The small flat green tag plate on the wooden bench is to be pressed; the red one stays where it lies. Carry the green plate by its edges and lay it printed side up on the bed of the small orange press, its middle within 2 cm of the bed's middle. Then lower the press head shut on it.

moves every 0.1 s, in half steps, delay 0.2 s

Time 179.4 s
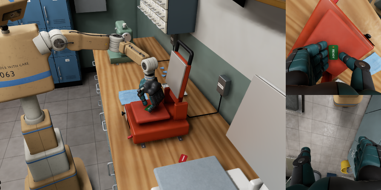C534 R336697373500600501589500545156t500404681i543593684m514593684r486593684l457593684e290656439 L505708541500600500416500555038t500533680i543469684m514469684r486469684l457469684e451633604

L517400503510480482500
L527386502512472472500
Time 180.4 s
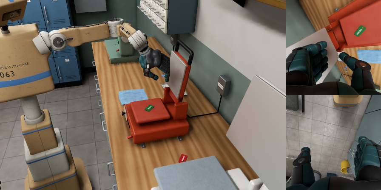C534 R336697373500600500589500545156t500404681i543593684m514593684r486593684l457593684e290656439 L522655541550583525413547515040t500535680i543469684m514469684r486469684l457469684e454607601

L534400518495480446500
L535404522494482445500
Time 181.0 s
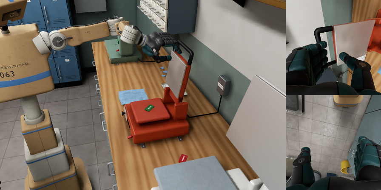C534 R336697373500600501589500545156t500404681i543593684m514593684r486593684l457593684e290656439 L536623544582545536454589495040t500535680i543469684m514469684r486469684l457469684e455604599

L529488525499498487500
L515500516
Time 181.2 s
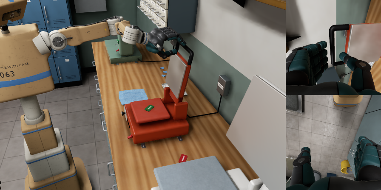C534 R336697373500600501589500545156t500404681i543593684m514593684r486593684l457593684e290656439 L541615547587532538469595492040t500535680i543469684m514469684r486469684l457469684e454604600

hold
hold
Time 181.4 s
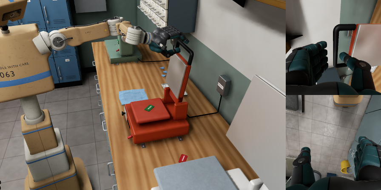C534 R336697373500600501589500545156t500404681i543593684m514593684r486593684l457593684e290656439 L545615549587530539471595492040t500535680i543469684m514469684r486469684l457469684e454605600

hold
hold
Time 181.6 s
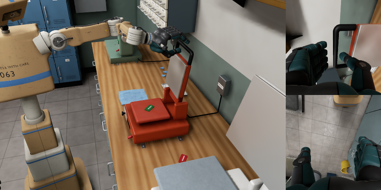C534 R336697373500600501589500545156t500404681i543593684m514593684r486593684l457593684e290656439 L545615548587530538471595492040t500535680i543469684m514469684r486469684l457469684e454605600

hold
L496496510
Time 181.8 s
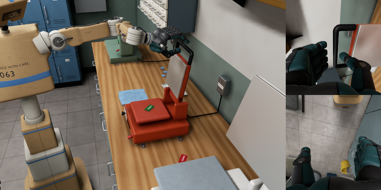C534 R336697373500600501589500545156t500404681i543593684m514593684r486593684l457593684e290656439 L545615548588529538471595492040t500535680i543469684m514469684r486469684l457469684e454605600

L494498511
hold
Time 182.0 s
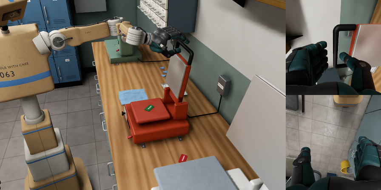C534 R336697373500600501589500545156t500404681i543593684m514593684r486593684l457593684e290656439 L545615548588529538471595492040t500535680i543469684m514469684r486469684l457469684e454605600

hold
hold
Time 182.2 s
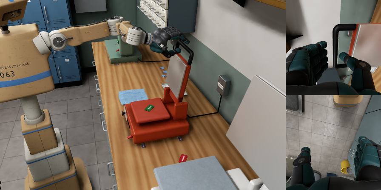C534 R336697373500600501589500545156t500404681i543593684m514593684r486593684l457593684e290656439 L545616549588529538471595492040t500535680i543469684m514469684r486469684l457469684e454604600

L503498511499502504500t500498500i500501500m500501500r500501500l500501500
L511502514497502508500t500495498i500503499m500503499r500503499l500503499
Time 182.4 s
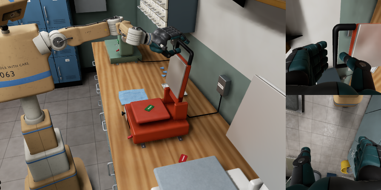C534 R336697373500600501589500545156t500404681i543593684m514593684r486593684l457593684e290656439 L545616549588529538471595492040t500535680i543469684m514469684r486469684l457469684e454604600

L519506520494502514500t500498500i500501500m500501500r500501500l500501500
L524512522493504518500t500495498i500503499m500503499r500503499l500503499
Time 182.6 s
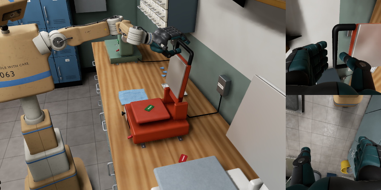C534 R336697373500600501589500545156t500404681i543593684m514593684r486593684l457593684e290656439 L546616549587531538469595492039t500534680i543469684m514469684r486469684l457469684e454603600

L528510523491504520500t500499500i500501500m500501500r500501500l500501500
L527510522493504521500t500501500
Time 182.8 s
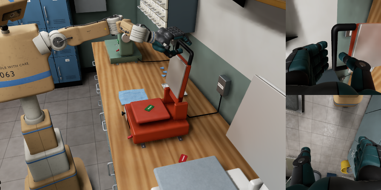C534 R336697373500600501589500545156t500404681i543593684m514593684r486593684l457593684e290656439 L549618551585538536463592490036t500532680i543470683m514470683r486470683l457470683e454602600

L521508519494504517500t500501501
L514506514496502510500
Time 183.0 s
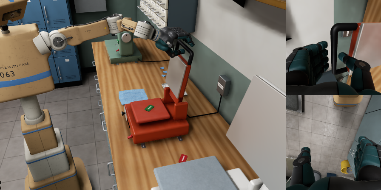C534 R336697373500600500589500545156t500404681i543593684m514593684r486593684l457593684e290656439 L553619552582546534456589488034t500531679i543471683m514471683r486471683l457471683e454601600

L504500510497502506500
L496496507
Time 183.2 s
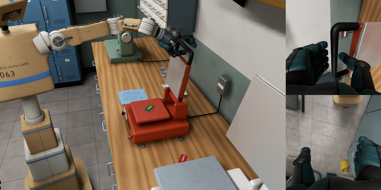C534 R336697373500600501589500545156t500404681i543593684m514593684r486593684l457593684e290656439 L556621553580551532450586486035t500532680i543471683m514471683r486471683l457471683e454602599

hold
hold
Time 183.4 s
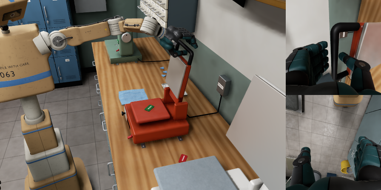C534 R336697373500600501589500545156t500404681i543593684m514593684r486593684l457593684e290656439 L557621553579553531448584486035t500532680i543471683m514471683r486471683l457471683e455604598

hold
hold
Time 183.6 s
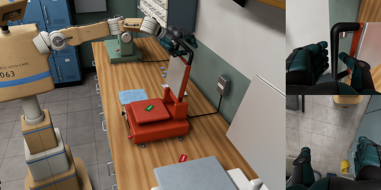C534 R336697373500600501589500545156t500404681i543593684m514593684r486593684l457593684e290656439 L557621553579553531449585486035t500532680i543471683m514471683r486471683l457471683e455603598

L493496507t500495500i500505500m500505500r500505500l500505500
Lt500489500i500511500m500511500r500511500l500511500
L490494507t500495499i500501500m500501500r500501500l500501500
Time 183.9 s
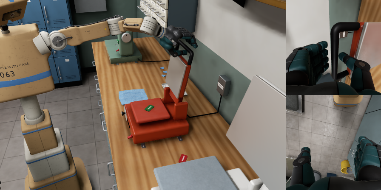C534 R336697373500600501589500545156t500404681i543593684m514593684r486593684l457593684e290656439 L557621554579553531449585486035t500532680i543471683m514471683r486471683l457471683e455603598

L490494507t500499500i500501500m500501500r500501500l500501500
L490494507t500496500i500503500m500503500r500503500l500503500
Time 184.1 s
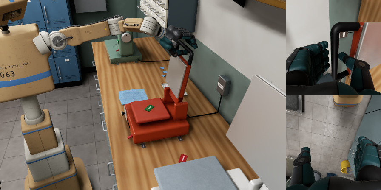C534 R336697373500600501589500545156t500404681i543593684m514593684r486593684l457593684e290656439 L557621553579553531449585486028t500529680i543475683m514475683r486475683l457475683e455603598

L489494505t500495499i500503500m500503500r500503500l500503500
L482496504503498494500t500487496i500506499m500506499r500506499l500506499
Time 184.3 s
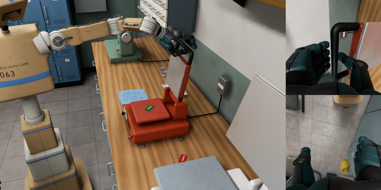C534 R336697373500600501589500545156t500404681i543593684m514593684r486593684l457593684e290656439 L556621553579553531449585486024t500526680i543476683m514476683r486476683l457476683e454603599

L472496502504494490500t500497500i500503500m500503500r500503500l500503500
L452496496507492482500t500496499
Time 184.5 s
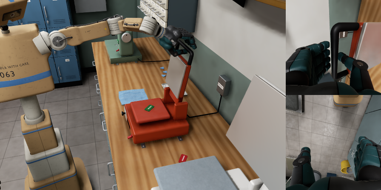C534 R336697373500600501589500545156t500404681i543593684m514593684r486593684l457593684e290656439 L556621553579553531449585486020t500525680i543479683m514479683r486479683l457479683e454603599

L432494490510492473500t500492497i500503499m500503499r500503499l500503499
L417496489510494468500t500488495i500505498m500505498r500505498l500505498
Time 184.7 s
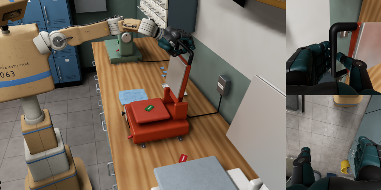C534 R336697373500600501589500545156t500404681i543593684m514593684r486593684l457593684e290656439 L554621553580550534452587487014t500520679i543481683m514481683r486481683l457481683e454603599

L413500487510496465500t500491496i500504498m500504498r500504498
L414502486509500463500t500492497i500505498m500505498r500505498l500506498
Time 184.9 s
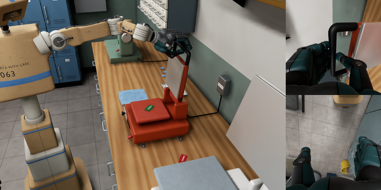C534 R336697373500600501589500545156t500404681i543593684m514593684r486593684l457593684e290656439 L548621551583540538461591489013t500520679i543480683m514480683r486480683l457480684e454603600

L417506486508504465500t500493498l500505499
L417512486506510466500i500504499m500504499r500504499
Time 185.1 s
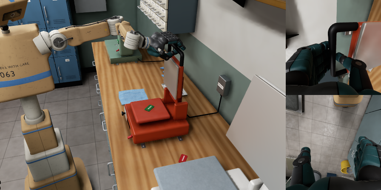C534 R336697373500600501589500545156t500404681i543593684m514593684r486593684l457593684e290656439 L539621549588527540473596493011t500518678i543481683m514481683r486481683l457481683e454605601

L417518483505514468500
L417522483505514473500
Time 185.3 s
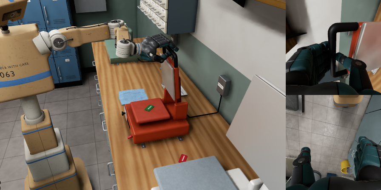C534 R336697373500600501589500545156t500404681i543593684m514593684r486593684l457593684e290656439 L531623546591514538486599497010t500518678i543482683m514482683r486482683l457482683e454612603

L417526483503514477500t500495499
L418532485503514483500t500506503i500497501m500497501r500497501l500497501
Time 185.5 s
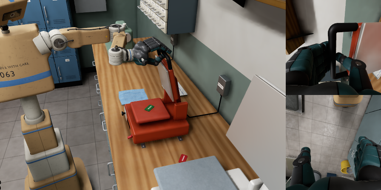C534 R336697373500600501589500545156t500404681i543593684m514593684r486593684l457593684e290656439 L522625544594502533498600500006t500517678i543484682m514484682r486484682l457484682e453620605

L418540485503512489500t500509504i500496502m500496502r500496502l500496502
L435536488503506494500
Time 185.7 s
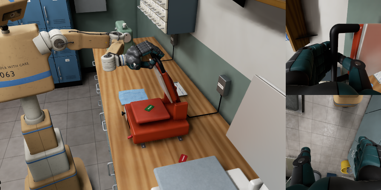C534 R336697373500600501589500545156t500404681i543593684m514593684r486593684l457593684e290656439 L514628541596494528506600501003t500514677i543485682m514485682r486485682l457485682e450633606

L468514495i500498501m500498501r500498501l500498501
hold
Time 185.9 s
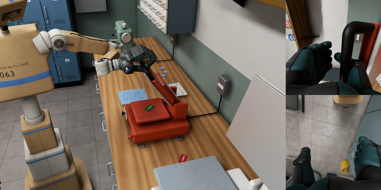C534 R336697373500600501589500545156t500404681i543593684m514593684r486593684l457593684e290656439 L505633539597490523510600502009t500518679i543483683m514483683r486483683l457483683e445649606

hold
L496494504500500500500t500498500
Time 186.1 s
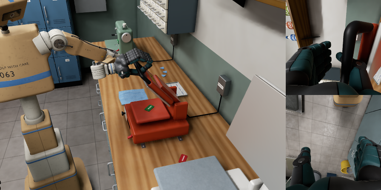C534 R336697373500600501589500545156t500404681i543593684m514593684r486593684l457593684e291656439 L501636538597489522511599503015t500523681i543482684m514482684r486482684l457482684e440659604

hold
Lt500497499
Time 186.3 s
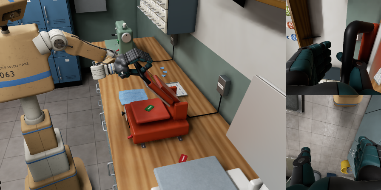C534 R336697373500600501589500545156t500404681i543593684m514593684r486593684l457593684e291656439 L501636538597488522511599503017t500525681i543482684m514482684r486482684l457482684e440659605

Lt500496499
hold
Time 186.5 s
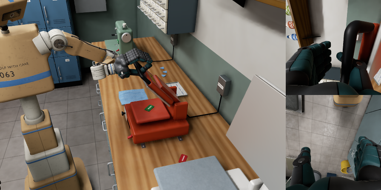C534 R336697373500600501589500545156t500404681i543593684m514593684r486593684l457593684e290656439 L501636538597488523512599503017t500524681i543482684m514482684r486482684l457482684e440660604

L497494503t500496499
L489498500t500496499
L479506495500502506500t500496499
L459520489498502510500
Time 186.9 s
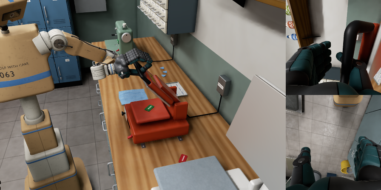C534 R336697373500600501589500545156t500404681i543593684m514593684r486593684l457593684e290656439 L501636538597488523512599503015t500523681i543482684m514482684r486482684l457482684e440660604

L438534485498500513500
L428550480497498514500t500496500
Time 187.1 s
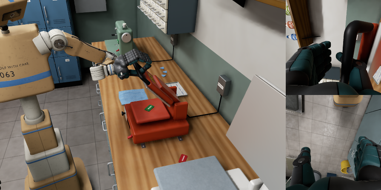C534 R336697373500600501589500545156t500404681i543593684m514593684r486593684l457593684e291656439 L500638538597489523511599503015t500522680i543482684m514482684r486482684l457482684e438664603

L425556480496498515500
R493496501 L423560480494498517500
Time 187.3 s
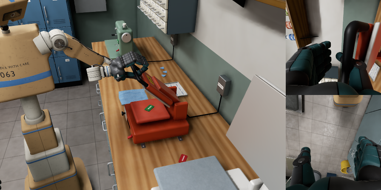C534 R336697374500600500589500545156t500404681i543593684m514593684r486593684l457593684e290656439 L494643536597493523507600502015t500523680i543482684m514482684r486482684l457482684e430675598

L423562480493496518500t500493498
L421566479493496518500t500491497
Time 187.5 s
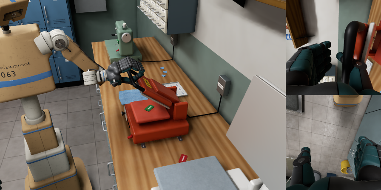C534 R337697373499600500589500545156t500404681i543593684m514593684r486593684l457593684e290656439 L489651535597497524503600502017t500525681i543482684m514482684r486482684l457482684e416689592

L421568479491496520500t500490497
R490498501 L427572482491494520500t500488496
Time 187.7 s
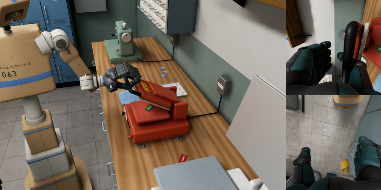C534 R337697374499600500589500545156t500404681i543593684m514593684r486593684l457593684e290656438 L484659534597500526500600502019t500526682i543482684m514482684r486482684l457482684e400698587

L441580485493494518500t500487496
L459588489t500486495
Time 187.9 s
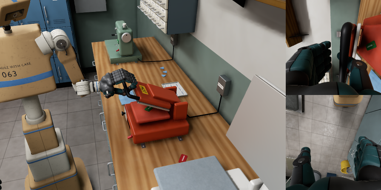C534 R336697373500600500589500545156t500404681i543593684m514593684r486593684l457593684e289656438 L478668532596503527497600501019t500527682i543482684m514482684r486482684l457482684e383702582

R507496504 L475596494t500486495
L480588494
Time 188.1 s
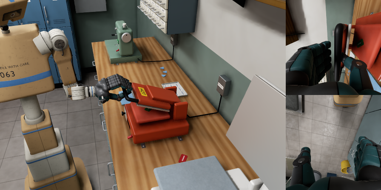C534 R334697373500600501589500545156t500404681i543593684m514593684r486593684l457593684e289656438 L471676530595507530493600499018t500526682i543482684m514482684r486482684l457482684e371704578

L483576494t500488495
L486558497t500489495
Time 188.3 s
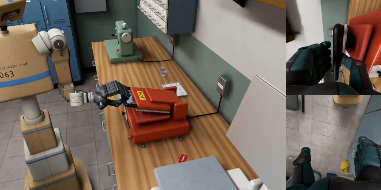C534 R336697373500600501589500545156t500404681i543593684m514593684r486593684l457593684e291656439 L468687530595509530491600498016t500523681i543482684m514482684r486482684l457482684e364703578

R493498501 L487540496499502501500
L489526497
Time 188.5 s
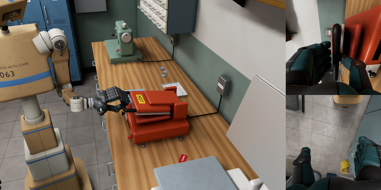C534 R336697374500600500589500545156t500404681i543593684m514593684r486593684l457593684e291656439 L468696529595510530490600498013t500521681i543482684m514482684r486482684l457482684e361703579

L489516497
L490510498500502503500
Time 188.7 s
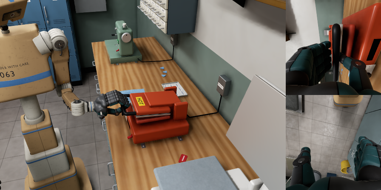C534 R336697373500600500589500545156t500404681i543593684m514593684r486593684l457593684e291656439 L467701529595509530491600498013t500520680i543482684m514482684r486482684l457482684e360703580

L490508498t500492496
L490510498499502501500
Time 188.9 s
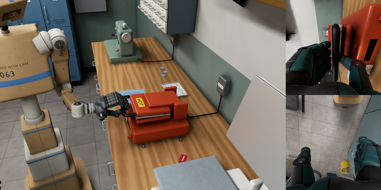C534 R336697373500600501589500545156t500404681i543593684m514593684r486593684l457593684e291656439 L467704529595510529491600498012t500520680i543482684m514482684r486482684l457482684e360703580

L490510498
L490508498t500493497
